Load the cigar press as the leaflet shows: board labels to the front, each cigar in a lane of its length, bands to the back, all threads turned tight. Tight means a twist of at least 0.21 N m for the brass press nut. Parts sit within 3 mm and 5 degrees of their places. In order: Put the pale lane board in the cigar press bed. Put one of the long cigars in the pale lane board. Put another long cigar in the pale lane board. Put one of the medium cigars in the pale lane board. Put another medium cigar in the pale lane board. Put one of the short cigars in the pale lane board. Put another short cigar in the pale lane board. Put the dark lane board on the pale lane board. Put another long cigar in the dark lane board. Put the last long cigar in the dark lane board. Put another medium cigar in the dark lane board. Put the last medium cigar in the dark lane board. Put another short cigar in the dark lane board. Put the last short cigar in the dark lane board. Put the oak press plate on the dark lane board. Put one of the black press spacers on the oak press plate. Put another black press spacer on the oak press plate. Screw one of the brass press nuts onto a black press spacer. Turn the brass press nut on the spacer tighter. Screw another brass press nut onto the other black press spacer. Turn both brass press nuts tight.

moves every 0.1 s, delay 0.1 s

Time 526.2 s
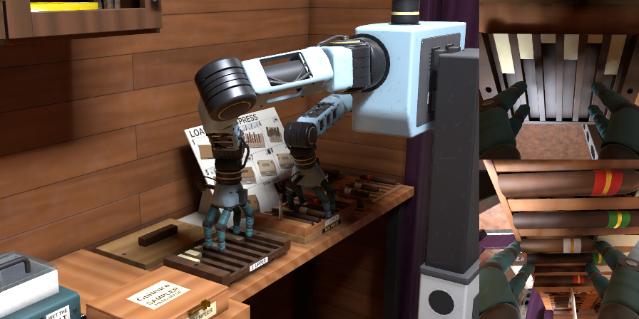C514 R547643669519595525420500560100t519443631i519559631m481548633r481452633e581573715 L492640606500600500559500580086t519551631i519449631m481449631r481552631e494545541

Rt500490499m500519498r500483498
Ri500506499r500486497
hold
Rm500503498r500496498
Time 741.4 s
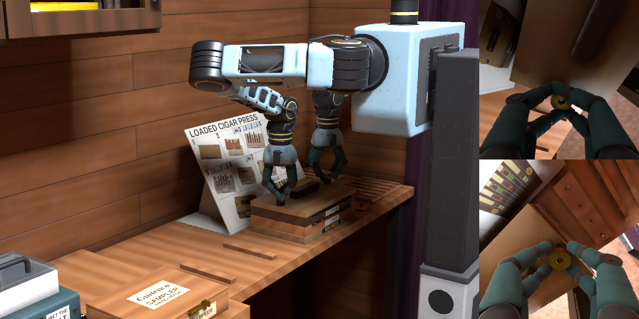C514 R559628697501600500597499526020t519482631i519518631m481518631r481482631e613542740 L523628649500600500597500475000t521498625i519491631m481502626r481509632e485540592

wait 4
R503500499
hold
hold
R502499499
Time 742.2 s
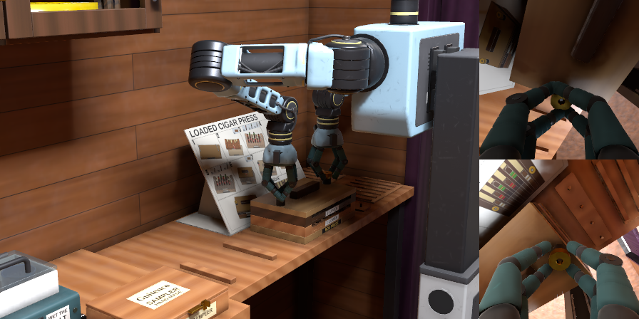C514 R559628697501600500596499527020t519482631i519518631m481518631r481482631e614542740 L523628649500600500597500475000t521498625i519491631m481502626r481509632e485540592

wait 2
Rt500506500i500495500m500495500r500505500 Lt498487492i500539470m500525480r500461469
Lt499501500i500521487m500507494r500478486
Rt500506500i500495500m500495500r500505500 Lt499519505i500496498m500484503r500504497
Rt500506500i500495500m500495500r500505500 Lt499525506i500486500m500475505r500513499
Rt500501500i500495500m500495500r500505500 Lt498528507m500476506
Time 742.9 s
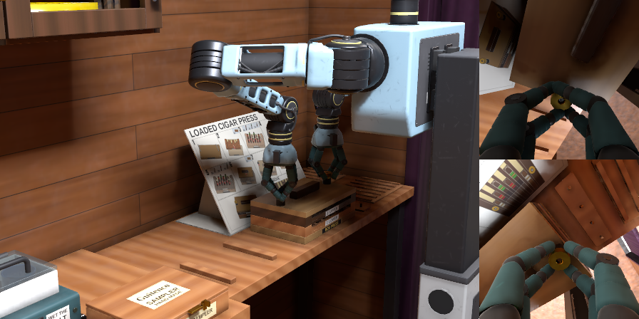C514 R559628697501600500596499527010t519488632i519514631m481513631r481487631e614542740 L523628649500600500597500475000t521500624i519490630m481498626r481512631e485540592

Ri500501500m500495500r500505500 Lt498528506m500478504r500511501
Rm500501500r500506500 Lt498509501i500495500m500491501r500505500
Rt500503499i500499500m500499500r500505500 Lt499499500m500498500r500502500
Rt500514494i500480492m500483492r500517491 Lt499495499
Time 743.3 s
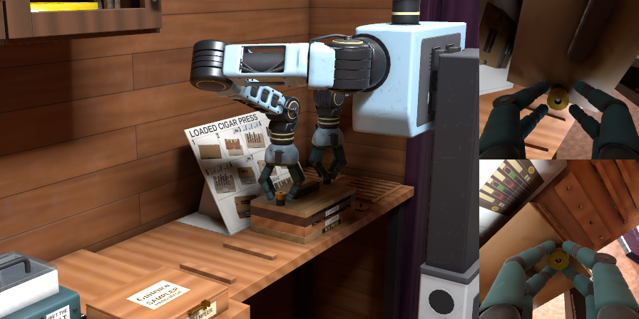C514 R559628697500600500596500527010t519488632i519513631m481511631r481491632e613542740 L524628649500600500597500474034t519528632i519477631m481475631r481523631e485540592

Rt500524486i500465478m500467478r500531478 Lm500502500
Rt499527483i500461472m500463472r500537470
Rt499521487i500467476m500468476r500533474 Lt500499500
Rt498516491i500472482m500473482r500529480
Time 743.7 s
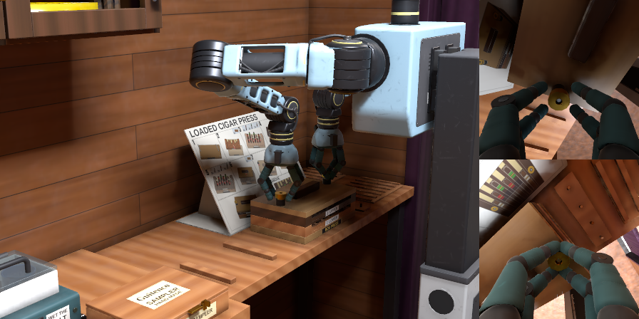C514 R559629697501600500596499527000t520496628i519507630m481503629r481496630e614542740 L524628649500600500597500474030t518524631i519477631m481477631r481523631e485540592

R500498500t498517491i500470480m500474482r500528480
R499498500500511500500t498517490e498496500 L500493499
R499498500500532500500 L500482499
R499498500501551501500t498520488i500467476m500471478r500531476 L498472495501497500500
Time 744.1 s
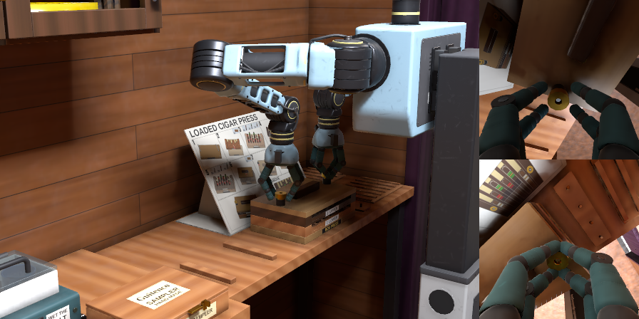C514 R559628697501600500598499521000t521496628i519507630m481502628r481496629e613542740 L524627649500600500597500474030t518523631i519477631m481477631r481523631e485539592

R499498500501562501500t498522485i500464471m500468473r500534471 L494466487500492500500
R499498500501566501500t498523484i500463469m500466471r500535469 L490471478500486500500
R500498500500568500500t498523484 L486480471500482500500
R500498501500568500500e504506500 L483489467499479500500
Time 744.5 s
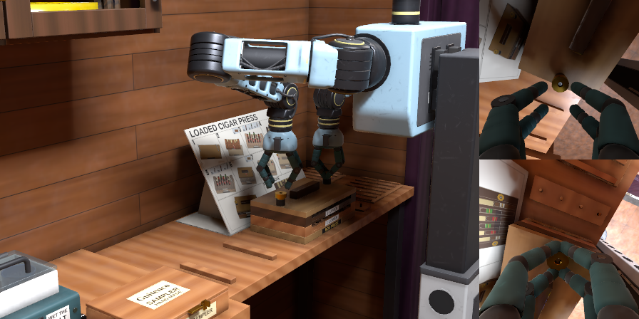C514 R559628696500600500590500456000t521496628i519507630m481502628r481497629e615544740 L522617645500600501599501484030t518523631i519477631m481477631r481523631e484534582

R500498501500568500500r500536469 L481494466499478500500
R500498501501568500500 L478495468499478500500e502496459
R501498501501568500500 L474496473499478500500
R501498501501568500500 L474496473499478500500
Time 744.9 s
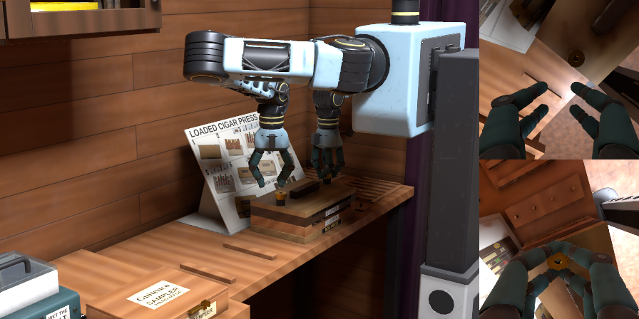C514 R559628696500600500534500406000t521496628i519507630m481502628r481496630e616547740 L515615634500600501600500508030t518523631i519477631m481477631r481523631e484533568

R501498501501568500500e503505500 L478496470499477500500
R502498501500568500500 L487496465499479500500
R502498501500568500500 L495496464500481500500
R503498501500568500500 L501497470500486500500
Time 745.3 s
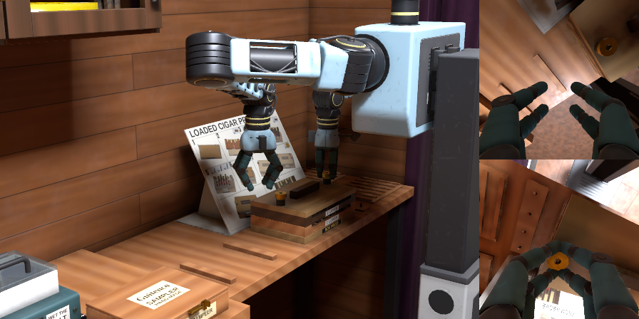C514 R558629696500600500459500409000t521496628i519507630m481502628r481496630e617549740 L508614624500600500594499533030t518523631i519477631m481477631r481523631e488534553

R503498501501568500500e503504500 L503498481
R503498500500568500500 L503499492499496501500
R503498500500568500500
R503498500500568500500
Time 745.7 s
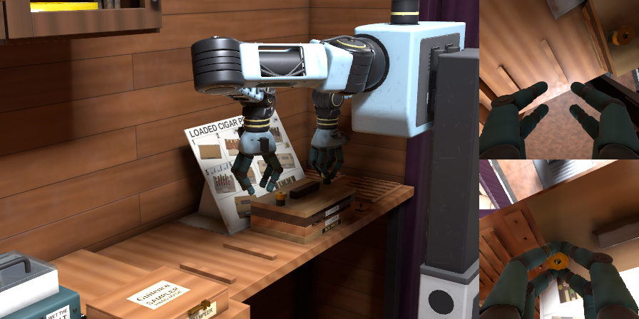C514 R558629697500600501407500463000t521496628i519506630m481502628r481496630e618551739 L508613618500600500591500542030t518523631i519477631m481477631r481523631e490535547

R503498499500568500500r500536468
R504498499500557500500
R504498498500536500500
R503498498500517500500r500535469
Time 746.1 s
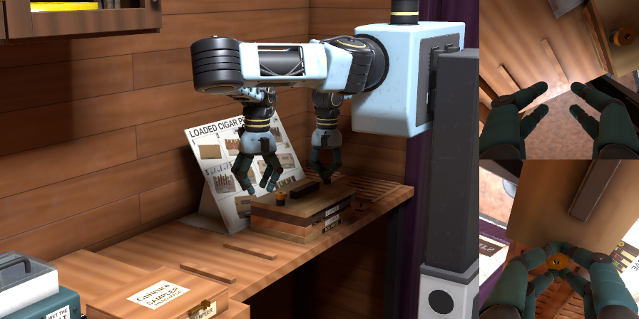C514 R558629697501600500405500532000t521497628i519506629m481503629r481498629e619554739 L508613618500600500591500542030t518523631i519477631m481477631r481523631e490535547

R503498498m500464469r500533471
L501499499
hold
R502498498500505500500m500462467e499497501
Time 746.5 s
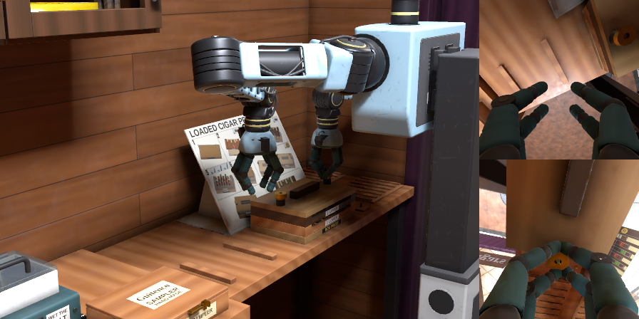C514 R559629697501600500408500539000t520497628i519506629m481506631r481500628e619554739 L508613618500600500591500542030t518523631i519477631m481477631r481523631e490535547

R502498498500524500500e500498501
R502498498500542501500
R502498498500541500500
hold
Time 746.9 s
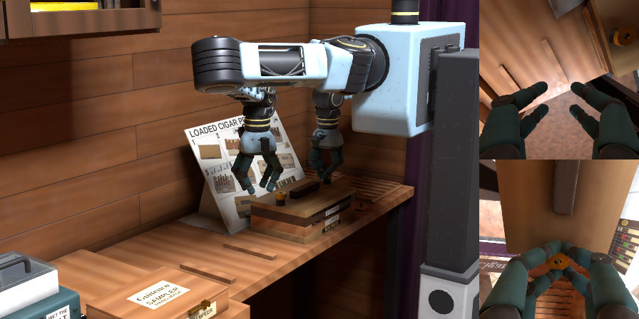C514 R559629697500600500422500562000t521497628i519506629m481508631r481500628e620554739 L508613618500600500591500542030t518523631i519477631m481477631r481523631e490535547

hold
Rm500459466r500531473
hold
hold
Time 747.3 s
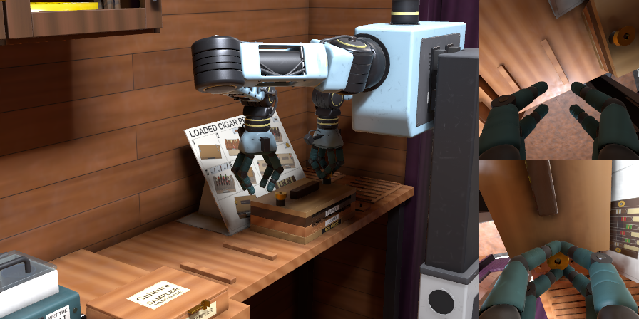C514 R559629697501600500431501572000t521496628i519506629m481509631r481500627e620554739 L508613618500600500591500542030t518523631i519477631m481477631r481523631e490535547

Rt498519487i500467474m500463470r500527477
Rt499505496i500484489m500480487r500510492
Rt499487502i500508500m500505498r500486502
Rt498481503i500517502m500514500r500477504
Rt498483503i500521502r500473504
Rt498486503r500472505
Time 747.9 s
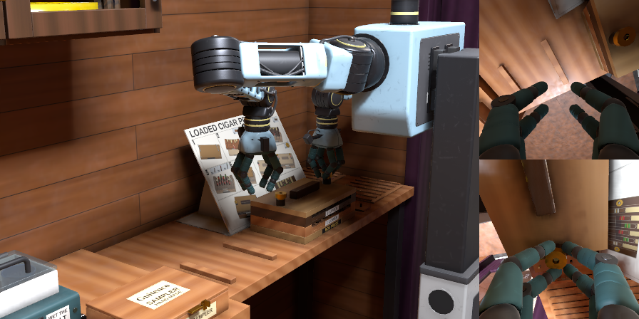C514 R559628697501600500432501573022t519480630i519518631m481519631r481485630e620554739 L508613618500600500591500542030t518523631i519477631m481477631r481523631e490535547

Rt499495501i500506500r500484501
Rt500499500i500500501r500498500
Rt500502500r500504500
R501499501i500498500r500505500
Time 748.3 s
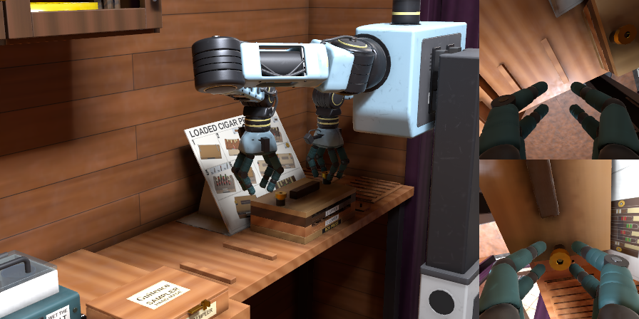C514 R559628697501600500432500573032t519476631i519524631m481523631r481473631e620554739 L508613618500600500591500542030t518523631i519477631m481477631r481523631e490535548

R502492500t500501500
R502481499r500502500
R504472503500497501500
R507467511500492500500
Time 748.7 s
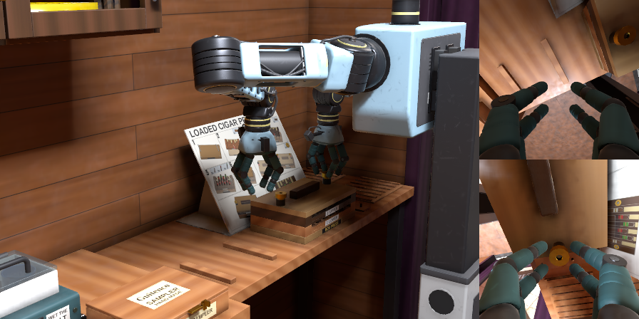C514 R559623697500600500432500573030t519477631i519523631m481523631r481477631e621552739 L508613618500600500591500542030t518523631i519477631m481477631r481523631e490535548

R512470521500487500500
R516479528500482500500
R518488532500479500500
R520494533500478500500
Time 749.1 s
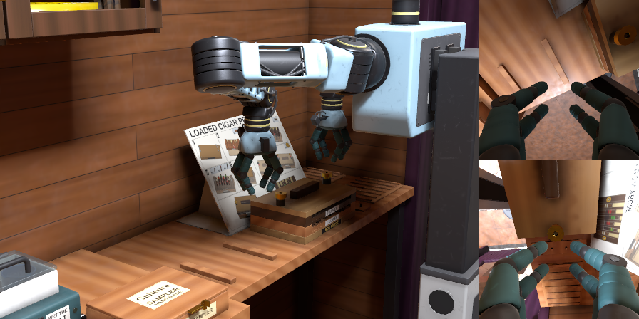C514 R563616705500600500420500560030t519477631i519523631m481523631r481477631e631548739 L508613618500600500591500542030t518523631i519477631m481477631r481523631e490535548

R521495532500478500500
R522495531500478500500
R528495526501478499500
R536496520501478499500
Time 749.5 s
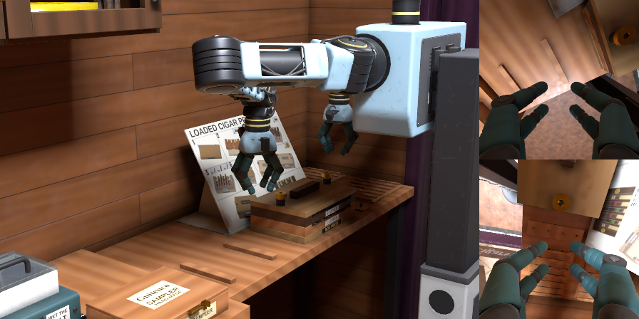C514 R570614716500600500407500538030t519477631i519523631m481523631r481477631e643545737 L508613618500600500591500542030t518523631i519477631m481477631r481523631e490535548

R541496514501479499500
R541496509500481500500
R532497505500486500500
R519498502
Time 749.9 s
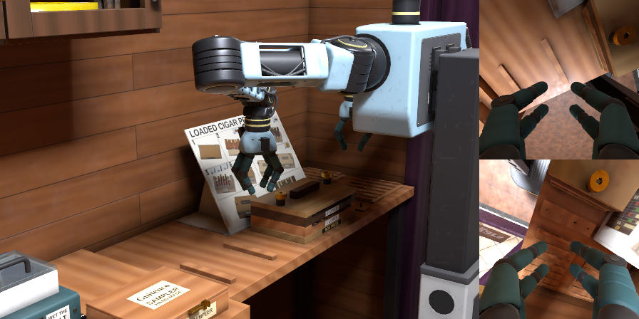C514 R583613720499600500401499516030t519477631i519523631m481523631r481477631e657541731 L509613618500600500591500542030t518523631i519477631m481477631r481523631e490535548

R508499501500496499500
hold
hold
hold
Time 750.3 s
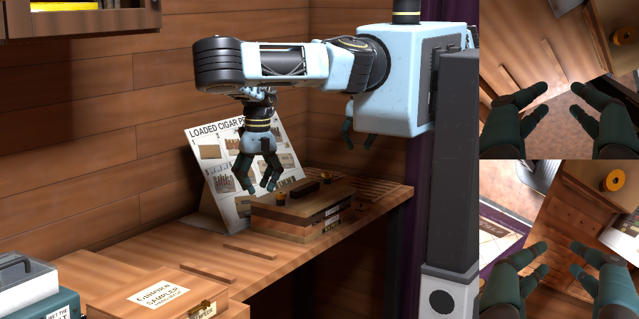C514 R585613721500600500401500513030t519477631i519523631m481523631r481477631e659541730 L508613618500600500591500542030t518523631i519477631m481477631r481523631e490535548

hold
hold
hold
hold
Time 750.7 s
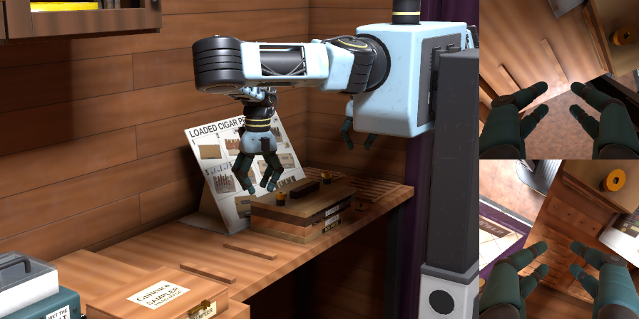C514 R585613721500600500401500513030t519477631i519523631m481523631r481477631e659541730 L509613618500600500591500542030t518523631i519477631m481477631r481523631e490535548

hold
hold
hold
hold
